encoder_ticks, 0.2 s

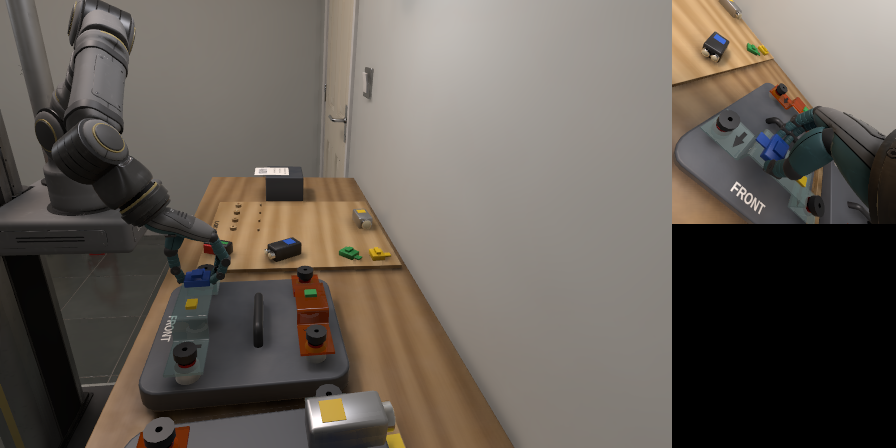R joints 34 37 -38 94 69 61 -105, 363 -374 106, 0 0 -100, 100 4 0, 32, tips 13 17 105, 20 62 105, 5 62 105. Torso joints 576. Base. Camera 479 -910 424, 15 90 -40, 99 -14 5
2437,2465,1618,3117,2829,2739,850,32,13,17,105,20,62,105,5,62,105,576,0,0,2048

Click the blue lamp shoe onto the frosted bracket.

2437,2465,1619,3117,2829,2739,849,38,13,14,105,20,64,105,5,66,105,576,0,0,2048
